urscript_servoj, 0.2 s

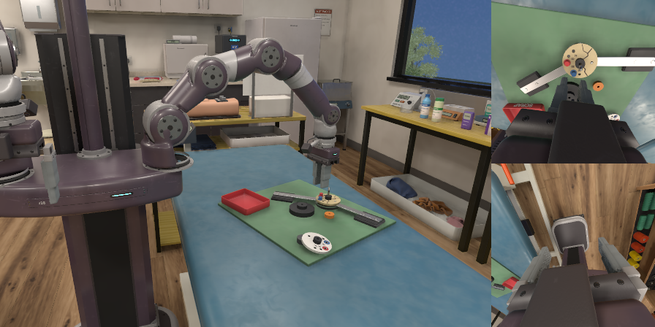R joints -22 -6 23 108 0 55 22, 341 -75 277, 0 0 -100, 0 -100 0, 94. L joints 95 43 18 74 0 44 10, 22 670 94, 0 0 -100, 97 25 0, 23. Torso joints 602. Base. Camera 943 119 518, -90 29 -33, 30 95 1
servoj([-0.3803, -0.1121, 0.3994, 1.8895, 0.0006, 0.9653, 0.3802]) # right
rq_move(0) # right
servoj([1.6522, 0.7586, 0.3127, 1.2882, 0.0053, 0.7765, 0.1688]) # left
rq_move(193) # left
set_torso([0.602])
set_base([0.000, 0.000, 0.0000])

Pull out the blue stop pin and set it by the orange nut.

servoj([-0.3815, -0.1116, 0.3992, 1.8889, 0.0002, 0.9658, 0.3814]) # right
servoj([1.6501, 0.7835, 0.3197, 1.2767, 0.0051, 0.7571, 0.1972]) # left
set_base([0.000, 0.000, -0.0004])
